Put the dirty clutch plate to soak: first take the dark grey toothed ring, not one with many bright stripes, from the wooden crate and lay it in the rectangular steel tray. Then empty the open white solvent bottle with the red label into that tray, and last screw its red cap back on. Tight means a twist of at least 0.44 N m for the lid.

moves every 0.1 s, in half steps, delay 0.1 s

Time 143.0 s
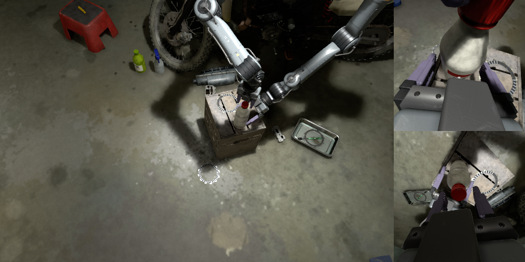C564 R554771426501600500411500545056e505680477 L557804425425557467460499591094e667721478

R505472565e459456510 L552482526
R506480585e458466523 L554474528
R506486591e463484534 L554468526
R506490583e470486528 L551466525
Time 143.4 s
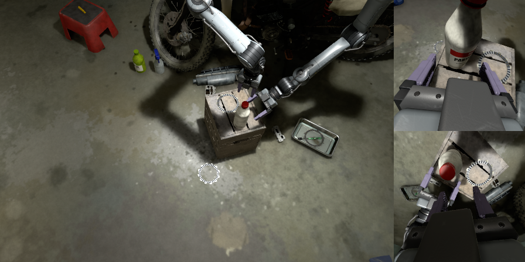C564 R555765441501600500411501545056e496674481 L568799431425557467460499591094e681720485

R505492565e477480516 L542468519
R504494542e486488510 L530476511
R501498522 L515484504
R500500508
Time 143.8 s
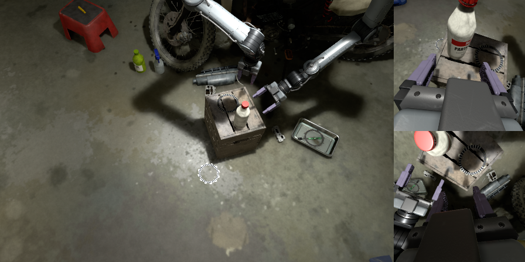C564 R556764454501600500411501545056e493671484 L577792435425557467460499591094e689718489

hold
hold
hold
R500500500
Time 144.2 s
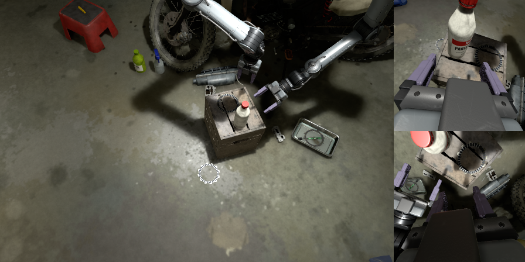C564 R556764454501600500411500545056e493671484 L577792435425557467460499591094e689718489

hold
hold
hold
hold
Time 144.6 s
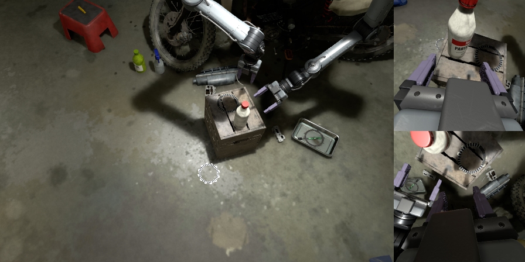C564 R556764454501600500411500545056e493671484 L577792435425557467460499591094e689718489

hold
hold
hold
hold
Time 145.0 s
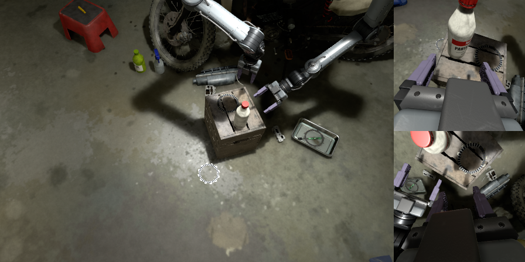C564 R556764454501600500411500545056e493671484 L577792435425557467460499591094e689718489

hold
hold
hold
hold
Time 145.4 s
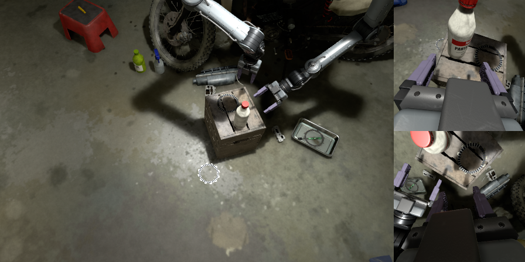C564 R556764454501600500411500545056e493671484 L577792435425557467460499591094e689718489

done
